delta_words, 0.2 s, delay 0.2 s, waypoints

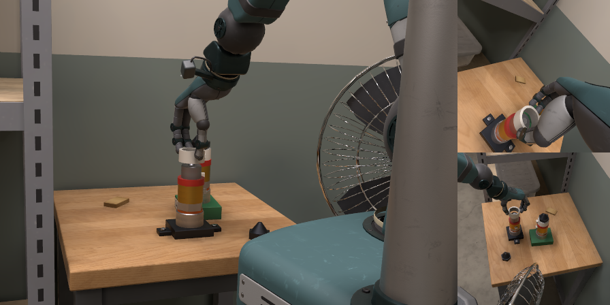R -58 181 966, 0 100 0, -54 0 84, 42, tips 16 18 124, 21 78 125, 4 72 124. Camera 334, 1 19 98, 100 -5 0

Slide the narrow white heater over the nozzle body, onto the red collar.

R down 10 away 2 cw 1 close 14t502515497i499487498m500497499
